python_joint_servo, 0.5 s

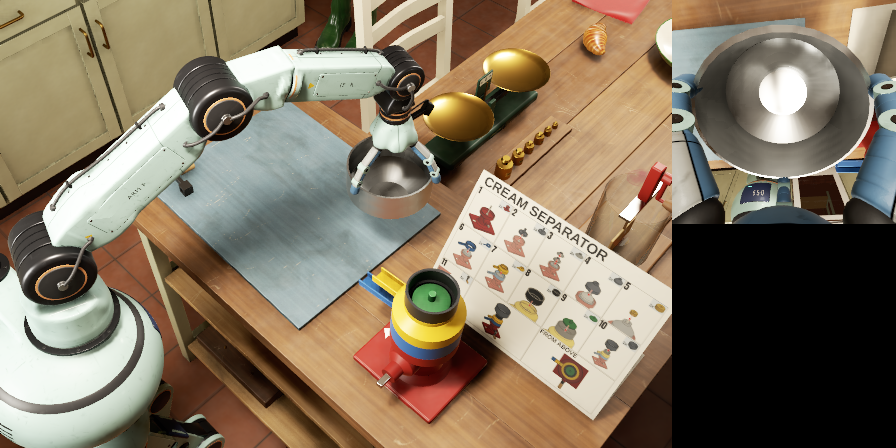R joints 21 46 58 2 70 108, 601 -225 212, 1 0 -100, -63 -78 0, 142, tips 0 -95 137, 82 47 138, -83 48 137. Torso joints 302. Base. Camera -224 -810 1303, 46 41 -78, 66 -75 0
arm.servo_j([0.358, 0.799, 1.019, 0.038, 1.218, 1.884])
arm.gripper.move(0.142)
arm.move_thumb(0.000, -0.095, 0.137)
arm.move_index(0.082, 0.047, 0.138)
arm.move_middle(-0.083, 0.048, 0.137)
torso.move(0.302)
base.move(0.000, 0.000, 0.000)

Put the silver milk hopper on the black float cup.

arm.servo_j([0.484, 0.673, 0.994, 0.047, 1.378, 1.762])
arm.move_thumb(0.000, -0.074, 0.145)
arm.move_index(0.050, 0.031, 0.149)
arm.move_middle(-0.052, 0.032, 0.148)
